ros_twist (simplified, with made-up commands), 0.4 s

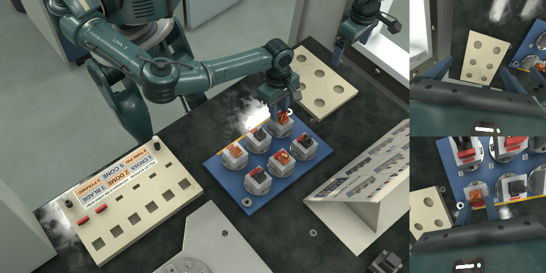R 523 61 87, 20 -3 -98, -13 -99 1, 31. L 562 302 184, 0 0 -100, -8 -100 0, 110. Base. Camera 887 -568 1085, -39 36 -85, 71 71 -2

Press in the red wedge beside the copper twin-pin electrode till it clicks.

right_twist: {linear: {x: 0.001, y: 0.000, z: -0.010}, angular: {x: 0.00, y: 0.01, z: 0.00}}
right_gripper: {position: 0.000}
left_twist: {linear: {x: 0.000, y: 0.000, z: 0.000}, angular: {x: 0.00, y: 0.00, z: 0.00}}
left_gripper: {position: 0.110}
cmd_vel: {linear: {x: 0.000, y: 0.000}, angular: {z: 0.000}}
